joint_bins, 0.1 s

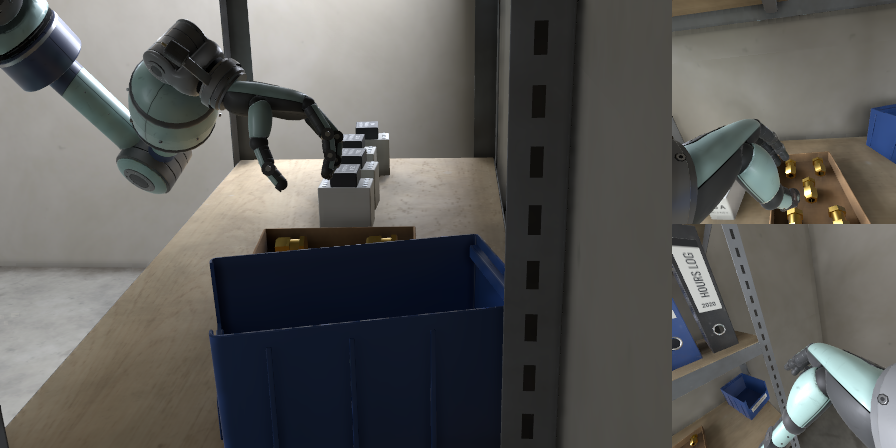R joints 95 48 -51 141 -113 86 -62, 423 -61 1345, 26 70 -66, 96 -23 14, 96, tips 15 -12 123, 21 106 124, 4 106 125, -13 107 122. L joints -3 37 18 136 9 -90 74, 473 447 1059, 53 -8 -85, -45 -87 -20, 42, tips 15 -18 124, 21 -75 126, 4 -75 125, -12 -75 122. Torso joints 484. Camera 1270 -99 1335, -76 56 -33, 61 79 -5

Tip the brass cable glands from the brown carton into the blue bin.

128 128 128 128 128 128 128 255 128 128 128 128 128 128 128 128 128 128 128 128 129 132 109 130 108 124 126 73 128 126 128 128 127 128 128 126 128 128 126 128 128
